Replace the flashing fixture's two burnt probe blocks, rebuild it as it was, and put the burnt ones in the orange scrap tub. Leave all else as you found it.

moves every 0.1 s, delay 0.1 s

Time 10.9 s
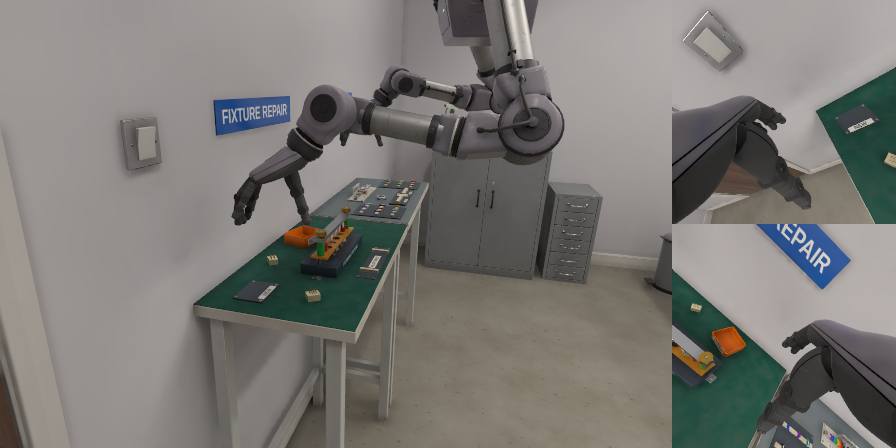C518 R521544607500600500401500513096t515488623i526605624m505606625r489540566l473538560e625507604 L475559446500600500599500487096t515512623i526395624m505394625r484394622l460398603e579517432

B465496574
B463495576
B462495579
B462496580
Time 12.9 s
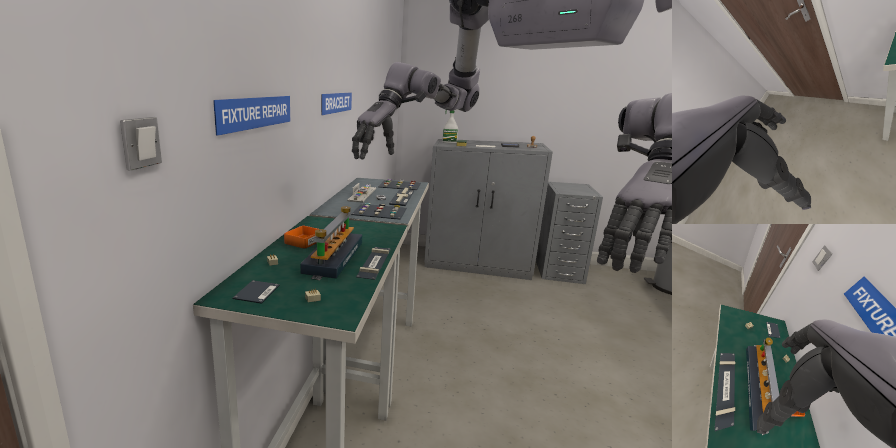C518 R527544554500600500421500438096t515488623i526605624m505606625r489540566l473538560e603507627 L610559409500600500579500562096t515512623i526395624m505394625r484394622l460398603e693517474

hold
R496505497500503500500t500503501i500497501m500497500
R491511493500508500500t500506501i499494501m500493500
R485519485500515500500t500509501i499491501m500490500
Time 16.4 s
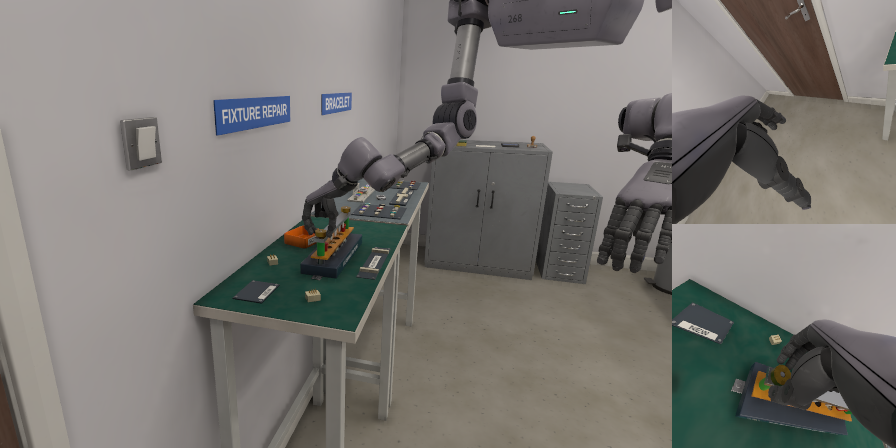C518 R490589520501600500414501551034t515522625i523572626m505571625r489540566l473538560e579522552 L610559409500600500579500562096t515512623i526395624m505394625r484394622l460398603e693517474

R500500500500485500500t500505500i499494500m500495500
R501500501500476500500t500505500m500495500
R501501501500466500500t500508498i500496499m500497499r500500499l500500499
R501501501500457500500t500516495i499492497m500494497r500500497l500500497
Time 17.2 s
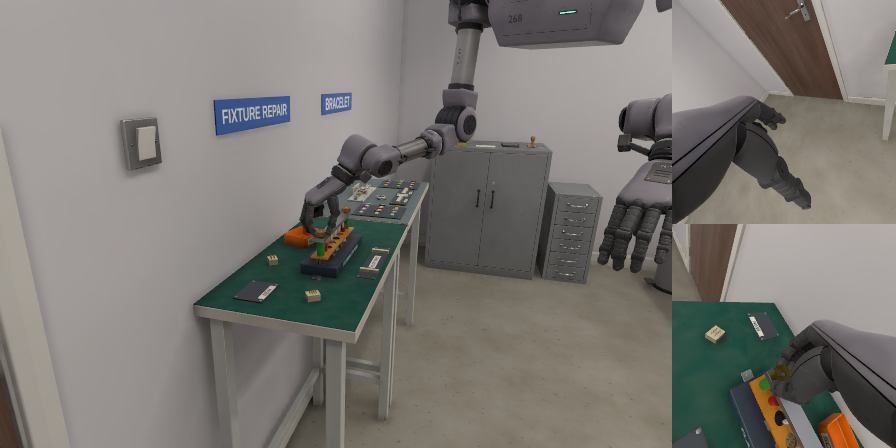C518 R491589520501600501404501472020t516530624i522564625m505565625r489540564l473538557e583526568 L610559409500600500579500562096t515512623i526395624m505394625r484394622l460398603e693517474

R499500501500452499500r500500497l500500498
R499500501500454499500i499488496r500500497l500500498
R499499501499461499500
R499499501499470499500m500489496r500501497l500501498
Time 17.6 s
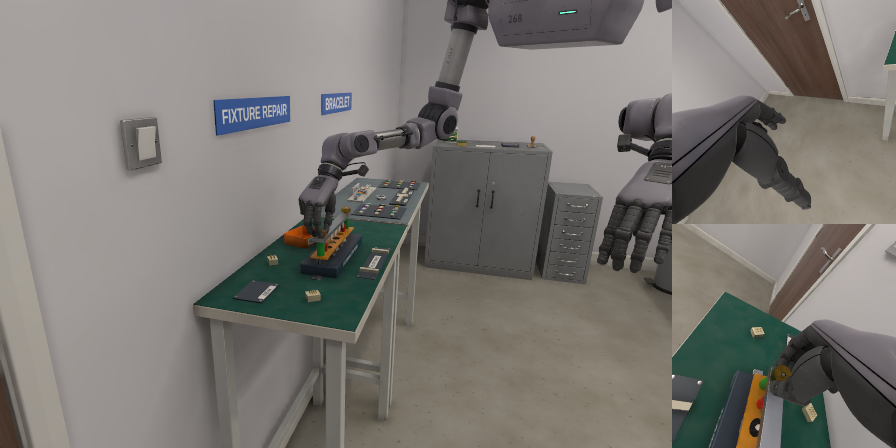C518 R491589520500600501452501412020t516529624i522564625m505565625r489540560l473538555e571524578 L610559409500600500579500562096t515512623i526395624m505394625r484394622l460398603e693517474

R499499500499483500500
R499499500499494500500
Rt500523492r500501499l500501498
hold
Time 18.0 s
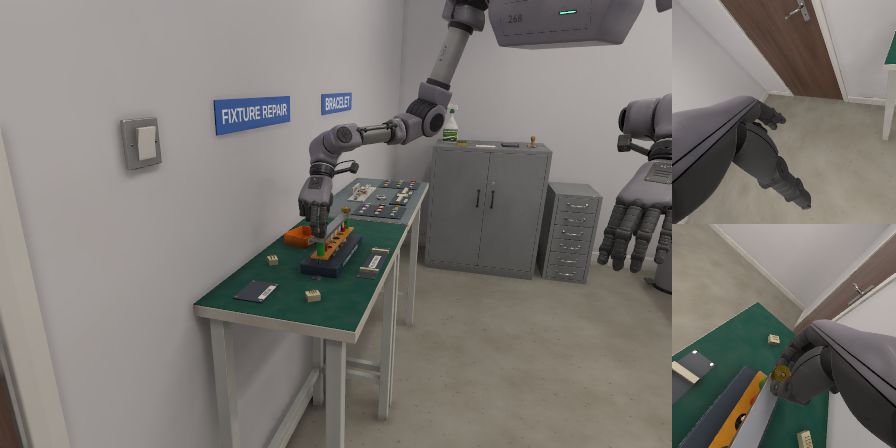C518 R491589521500600500479500402020t516529624i522564625m505565625r488541557l473538553e564522580 L610559409500600500579500562096t515512623i526395624m505394625r484394622l460398603e693517474

Rt500518495i499491498m500492497l500501499
R497500498t500506499i500497499m500497499l500500501
R496500496t501500500i500501500m500501500r500499501
R492500493t501500500l500499501
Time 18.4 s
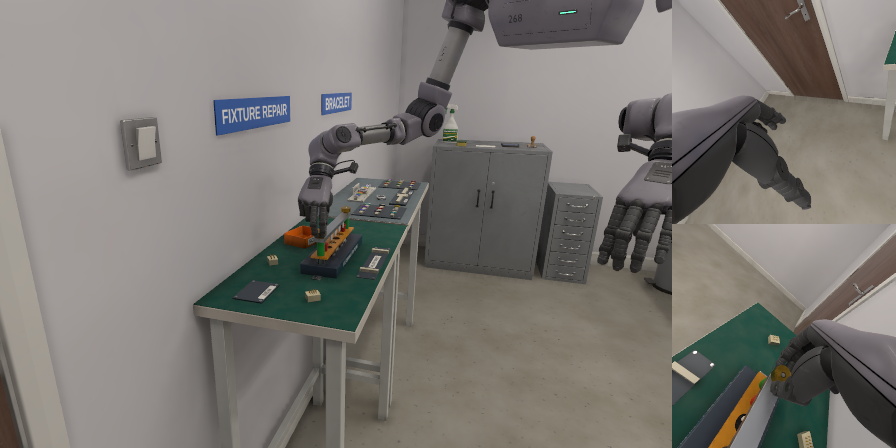C518 R491589521500600500479500402021t515528625i522564626m505565625r488542556l472539551e564522579 L610559410500600500579500562096t515512623i526395624m505394625r484394622l460398603e693517474

R487501490500500500500t500501499i500502500m500502500
R486501487t499503499m500502500
R489500485t499504499i500503500m500503500
R496500483t500503499i501507500m500506500r500500502l500500502
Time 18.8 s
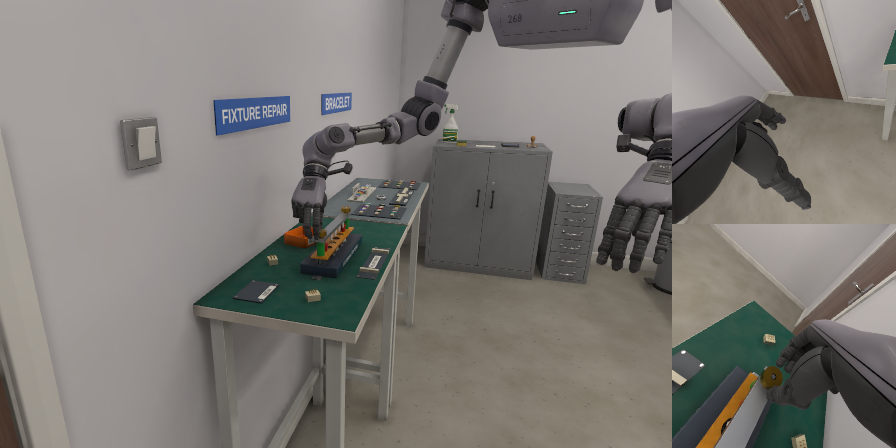C518 R487589518500600501479501402032t515519625i522565625m505566625r488541557l473539552e559521575 L610559410500600500579500562096t515512623i526395624m505394625r484394622l460398603e693517474

R503501483t501503498r500499505l500499504
R510501486t503504498r500499506l500499505
R516501490r500499506l500499504
R520502496t506503500r500500504l500500503
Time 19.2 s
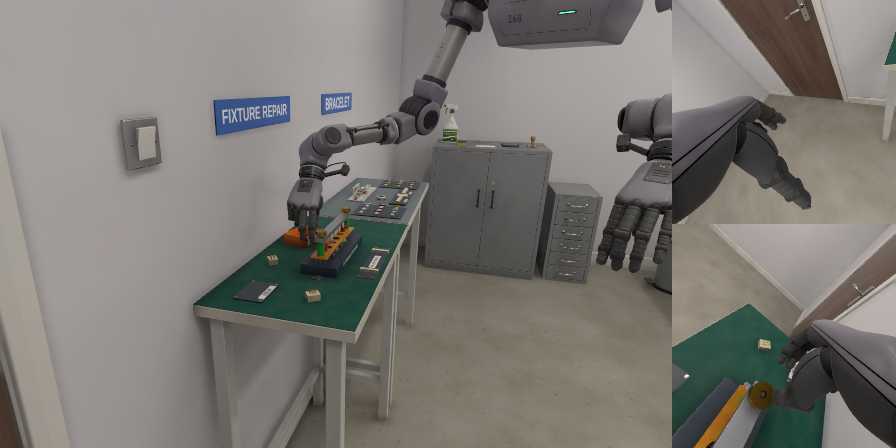C518 R486589512499600500480500402036t511521624i523572625m505572625r489540562l473538556e559520570 L610559409500600500579500562096t515512623i526395624m505394625r484394622l460398603e693517474

R521503504t506499501
R515503511t505495502
R508503515t503492502r500500501l500500501
R500503516t501490502
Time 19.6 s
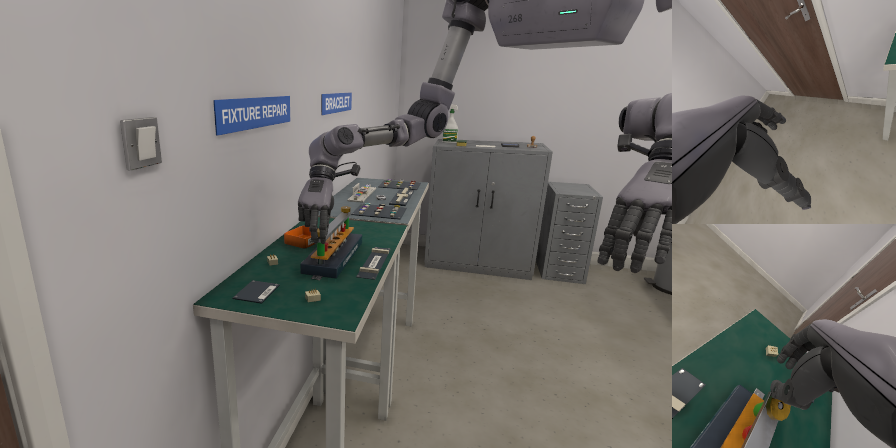C518 R492588512500600500480500402028t517529622i523572625m505572625r489540565l473538559e565523572 L610559409500600500579500562096t515512623i526395624m505394625r484394622l460398603e693517474

R493502515t498488502
R486501511t495488502
R482500505t493491501
R482499497t492497500
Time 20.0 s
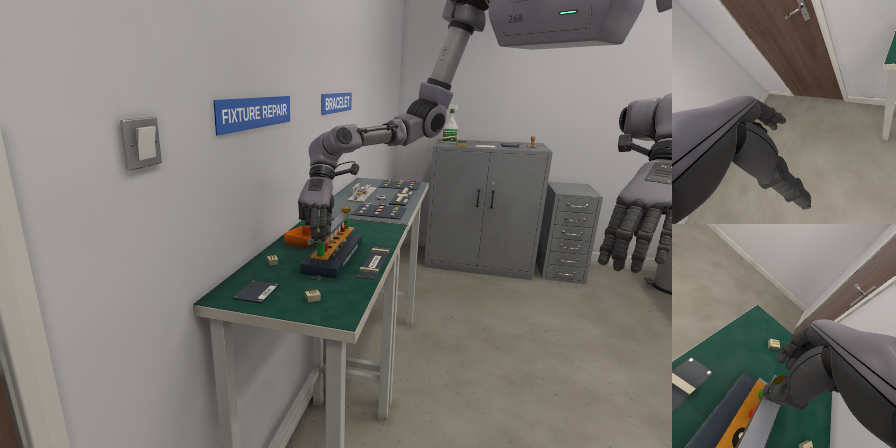C518 R492589517501600500479500402036t523521624i523572625m505572625r489540566l473538560e563522576 L610559409500600500579500562096t515512623i526395624m505394625r484394622l460398603e693517474

R487499490t493503500
R496500486t496505500
R503500486t499508500
R510501488t501508499
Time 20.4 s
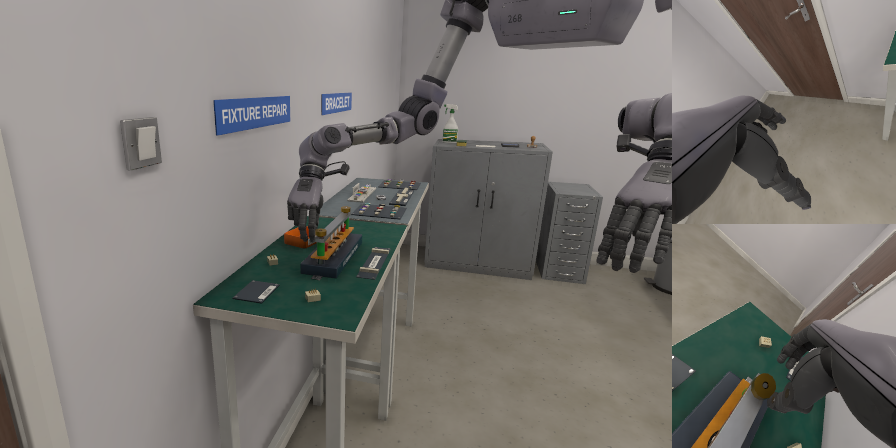C518 R485589514500600500479500402044t511513625i523572625m505572625r489540566l473538560e558520571 L610559410500600500579500562096t515512623i526395624m505394625r484394622l460398603e693517474

R516501491t504509499
R520502496t508508499
R521503504t511504500
R516503511t510498501
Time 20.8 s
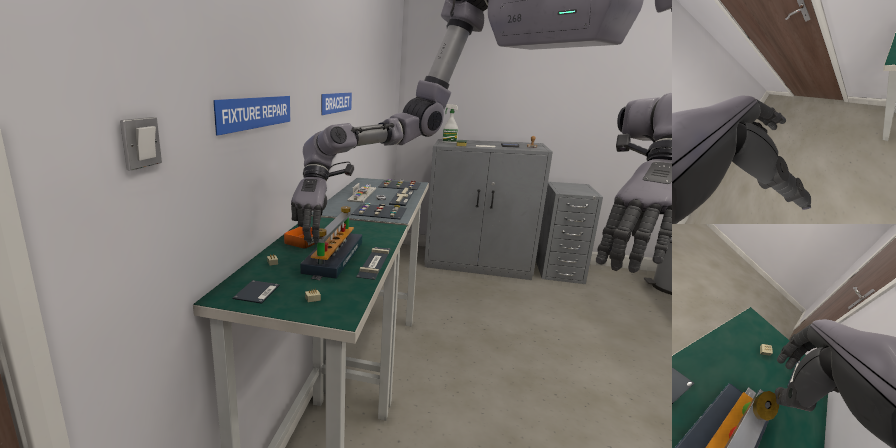C518 R489588510499600500480499402031t508527623i523572625m505572625r489540566l473538560e562522570 L610559409500600500579500562096t515512623i526395624m505394625r484394622l460398603e693517474

R508503516t506493502
R499502516t503491502
R492502515t499489502
R486502511t496488502
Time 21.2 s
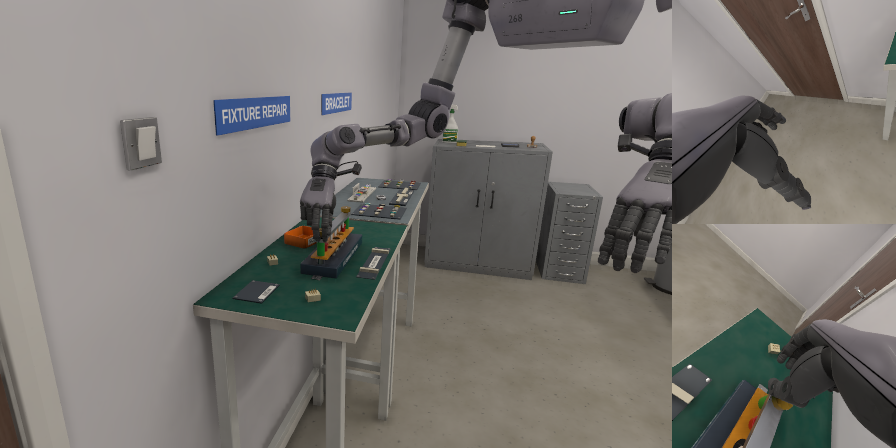C518 R493588514500600500479500402028t522529623i523572625m505572625r489540566l473538560e565523575 L610559409500600500579500562096t515512623i526395624m505394625r484394622l460398603e693517474

R482501505t494489502
R481498497t493494501
R486498490t492502500
R495499486t492507499
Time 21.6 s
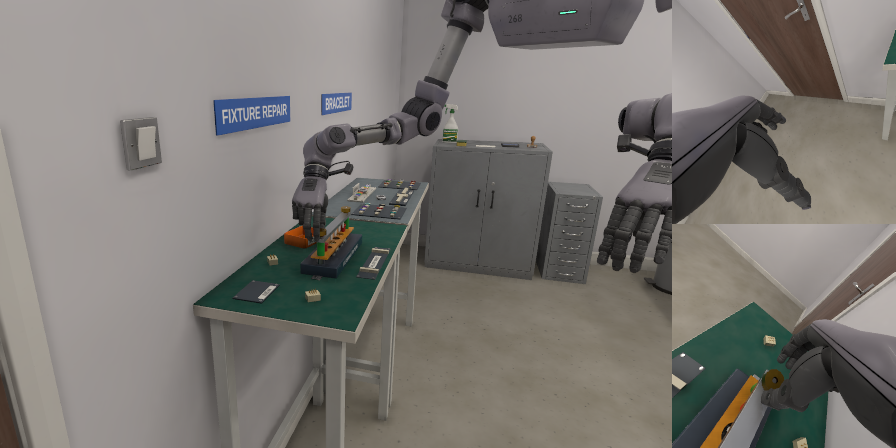C518 R487589517500600500479500402046t520511626i523572625m505572625r489540566l473538560e560521574 L610559410500600500579500562096t515512623i526395624m505394625r484394622l460398603e693517474

R502500484t494510499
R509500486t498512499
R516500490t503513499
R520501497t507511499
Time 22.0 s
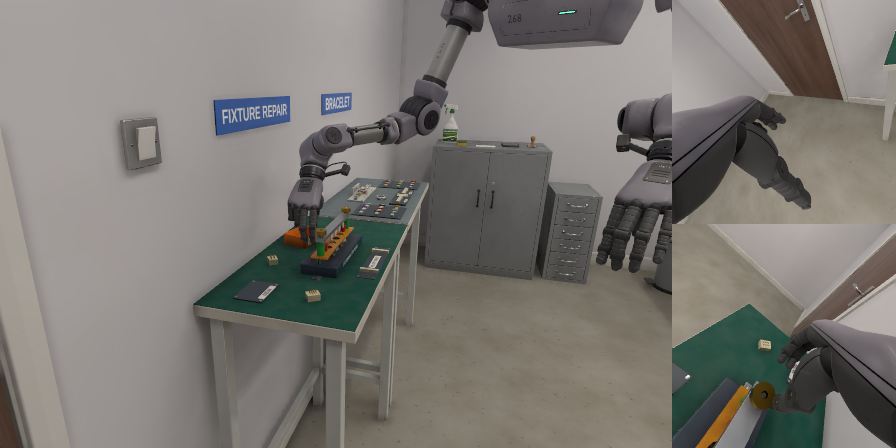C518 R486588512499600500480500402043t507515624i523572625m505572625r489540566l473538560e559521570 L610559410500600500579500562096t515512623i526395624m505394625r484394622l460398603e693517474

R521503504t510506499
R515504512t509499500
R507503516t507494502
R499502517t503490502
